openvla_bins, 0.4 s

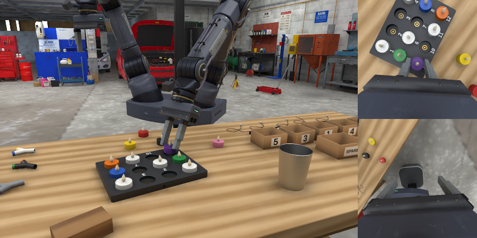R -329 -264 974, 0 96 28, -90 -12 42, 110. L -25 70 736, -28 96 -7, -76 -18 63, 36. Camera 318, 0 -96 -28

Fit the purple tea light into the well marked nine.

128 128 128 128 128 128 255 128 137 130 128 128 128 59
